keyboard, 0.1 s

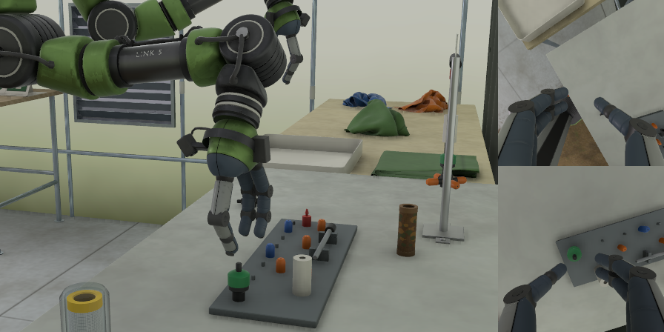R -8 281 834, 8 99 8, 45 -11 89, 41, tips 0 -30 145, 12 29 146, -12 29 146. L 63 133 1475, -6 99 11, 66 12 -75, 38, tips 0 28 145, 12 -27 147, -12 -27 147. Base. Camera 380, 0 22 97, 100 -1 0

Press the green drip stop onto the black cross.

L> a1 r2 q1
